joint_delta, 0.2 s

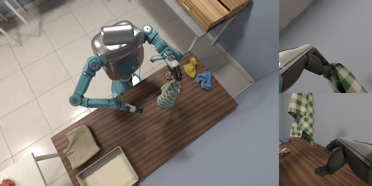R joints 45 62 -62 122 36 -24 65, 463 -126 222, 13 62 -77, 91 23 34, 70, tips 15 4 124, 21 89 125, 4 89 126. L joints 88 15 -31 116 13 -94 36, 537 101 673, 83 -11 -55, -55 7 -84, 0, tips 14 -34 125, 17 -47 124, 5 -48 126. Torso joints 356. Base. Camera 681 -272 1487, -24 17 -96, 57 82 0

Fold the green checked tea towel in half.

R500500500500500500500499t500501500i500500500m500500500 L478503492508501477503500t503477492i502512495m500508496 B500500500
